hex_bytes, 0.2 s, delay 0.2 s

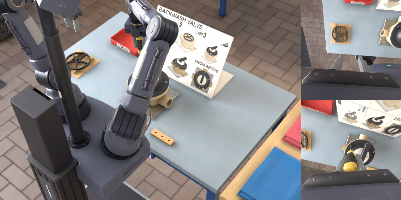R -111 1285 1535, 0 100 0, 94 0 -34, 29. L -408 1232 1617, 0 100 0, 76 0 -65, 46. Base. Camera 1540, -4 73 68, 100 5 0

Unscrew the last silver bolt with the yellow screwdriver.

80580B7FE7ED80E255FFF80080080080080080093E800800800
